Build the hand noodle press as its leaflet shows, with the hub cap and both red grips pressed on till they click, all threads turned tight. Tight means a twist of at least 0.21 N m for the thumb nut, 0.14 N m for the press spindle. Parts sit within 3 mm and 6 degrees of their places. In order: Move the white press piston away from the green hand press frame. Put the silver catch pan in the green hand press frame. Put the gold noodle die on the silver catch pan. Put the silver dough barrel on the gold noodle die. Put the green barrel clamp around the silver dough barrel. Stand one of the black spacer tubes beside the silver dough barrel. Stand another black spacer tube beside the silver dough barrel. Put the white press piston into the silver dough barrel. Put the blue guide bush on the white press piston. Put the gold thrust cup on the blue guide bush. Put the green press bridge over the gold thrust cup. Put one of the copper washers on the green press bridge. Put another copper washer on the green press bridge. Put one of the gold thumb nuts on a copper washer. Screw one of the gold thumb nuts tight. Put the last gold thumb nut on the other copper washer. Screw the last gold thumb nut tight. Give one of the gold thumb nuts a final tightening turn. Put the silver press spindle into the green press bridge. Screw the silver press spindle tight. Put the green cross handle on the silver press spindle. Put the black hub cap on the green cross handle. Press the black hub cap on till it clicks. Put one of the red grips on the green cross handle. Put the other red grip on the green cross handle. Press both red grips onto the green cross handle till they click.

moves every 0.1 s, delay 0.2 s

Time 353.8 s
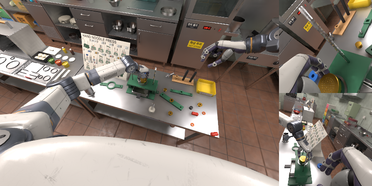C558 R582592349456590492434474571026t515526624i524567625m507567625r490540566l479539560e634567258 L507654373500600500426500433048t515486624i524423626m506422626r490457556l478458551e420598313 E509558

hold
L500500500
L500502500
L499505500501500500500
L500506500
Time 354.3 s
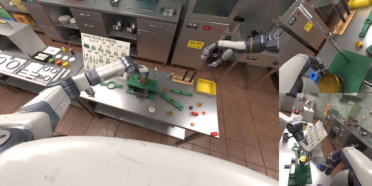C558 R582592349456590492434474571026t515526624i524567625m507567625r490540566l479539560e634567258 L507655374500600500426500433048t515486624i524423626m506422626r490457556l478458551e420598312 E509558

L500506500501500501500
L500505500
L500506500501500500500
L500505500
